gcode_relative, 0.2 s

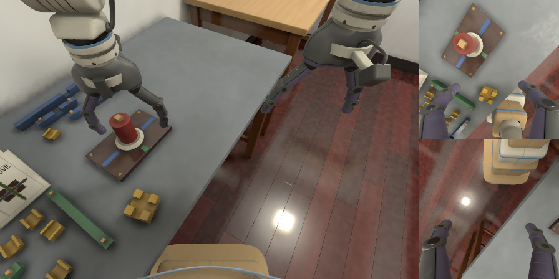R 369 -177 203, 0 0 -100, 0 100 0, 126, tips 0 -74 146, 0 74 147. L 359 152 163, 0 0 -100, 14 -99 0, 103, tips 0 60 146, 0 -59 147. Base. Head 0 54. Camera 109 0 466, 58 0 -82, 0 -100 0

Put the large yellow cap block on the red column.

T2 G91 G1 X-20.6 Y-0.9 Z-13.4 A0.1 B-0.1 C11.0 S88.6
T2 M100 (thumb) 0.0 -2.7 0.0
T2 M100 (index) 0.0 6.5 -0.1
